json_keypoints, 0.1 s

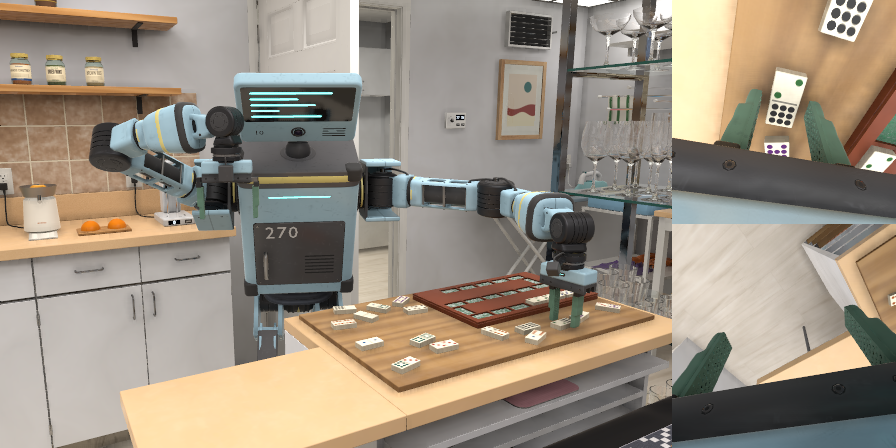R 396 -172 263, 0 0 -100, 0 100 0, 110. L 556 576 31, 0 0 -100, -89 -45 1, 43. Base. Camera 1668 -57 470, -98 10 -18, 11 99 -1
{"right": {"points": [396.3, -172.5, 382.7, 396.4, -237.4, 262.7, 396.4, -107.4, 262.8]}, "left": {"points": [556.1, 576.1, 150.9, 527.5, 561.7, 31.1, 583.6, 589.7, 30.8]}, "base": [0.0, 0.0, 0.000]}

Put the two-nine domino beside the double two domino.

{"right": {"points": [396.2, -172.6, 382.8, 396.3, -237.5, 262.7, 396.3, -107.5, 262.8]}, "left": {"points": [556.2, 576.0, 148.2, 527.6, 561.5, 28.3, 583.7, 589.7, 28.0]}, "base": [-0.1, 0.2, 0.000]}
